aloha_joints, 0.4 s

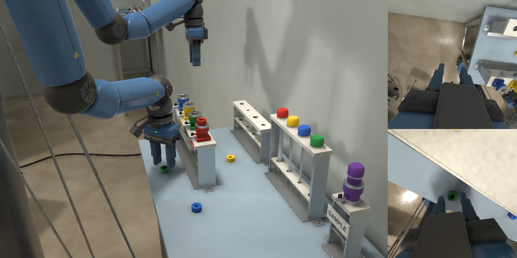R joints -49 3 75 0 -78 6, 315 59 34, 0 0 -100, 69 -73 0, 40. L joints 25 19 88 0 -108 -29, 506 411 226, -1 0 -100, -7 -100 0, 40. Torso joints 834. Base. Camera 192 -887 584, 20 88 -43, 97 -24 -4
[0.428, 0.338, 1.539, -0.004, -1.881, -0.499, 0.43, -0.864, 0.058, 1.308, -0.001, -1.366, 0.105, 0.42, 0.834, 0.000, 0.000, 0.000]

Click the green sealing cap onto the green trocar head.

[0.428, 0.338, 1.539, -0.004, -1.881, -0.499, 0.43, -0.865, 0.073, 1.222, -0.002, -1.286, 0.097, 0.00, 0.835, 0.000, 0.000, 0.000]
